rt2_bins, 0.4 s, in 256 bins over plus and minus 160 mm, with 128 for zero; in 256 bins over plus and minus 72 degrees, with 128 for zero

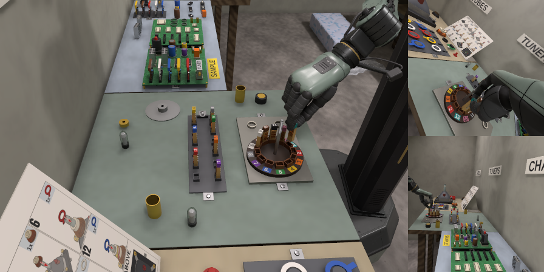R 304 348 94, 23 3 -97, 80 56 20, 0, tips 25 56 144, 28 79 150, 7 43 87, -13 42 77. Camera 454 967 572, 9 -74 -66, -99 -12 1

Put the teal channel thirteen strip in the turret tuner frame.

0 127 128 120 130 128 122 255 128 128 128 128 128 128 128 128 128 128 128 128
